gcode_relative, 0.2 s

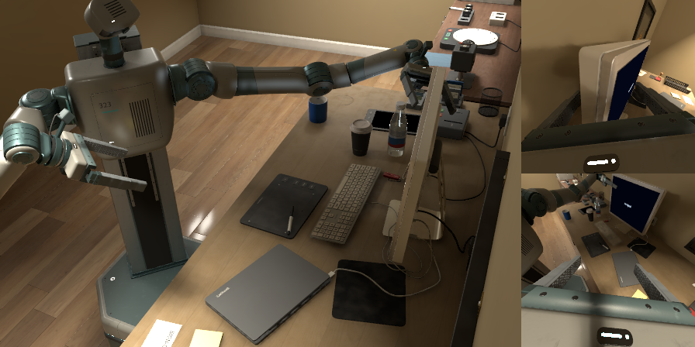R 543 -35 457, -19 78 -60, 98 16 -10, 128. L 404 913 331, 92 -26 -28, -16 -93 34, 128. Camera 1663 -55 1199, -77 24 -59, 33 94 -6

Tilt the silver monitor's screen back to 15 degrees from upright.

T2 G91 G1 X-5.5 Y-6.2 Z-0.3 A-4.0 B1.4 C0.2 S128.0
